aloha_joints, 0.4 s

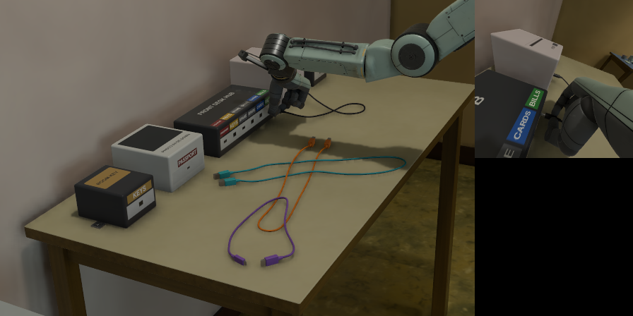R joints 38 43 47 -39 -83 106, 557 -538 27, 19 -20 -96, -72 -69 0, 0, tips 23 41 129, 25 65 131, 8 54 77, -14 52 68. Torso joints 640. Base. Camera 941 1376 805, -12 -90 -42, -99 16 -5
[0.659, 0.745, 0.823, -0.685, -1.442, 1.855, 0.00, 0.023, 0.041, 0.129, 0.025, 0.065, 0.131, 0.008, 0.054, 0.077, -0.014, 0.052, 0.068, 0.640, 0.000, 0.000, 0.000]

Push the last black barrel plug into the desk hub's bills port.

[0.660, 0.777, 0.763, -0.687, -1.419, 1.871, 0.00, 0.023, 0.046, 0.126, 0.026, 0.061, 0.129, 0.008, 0.054, 0.076, -0.014, 0.051, 0.068, 0.640, 0.000, 0.000, 0.000]
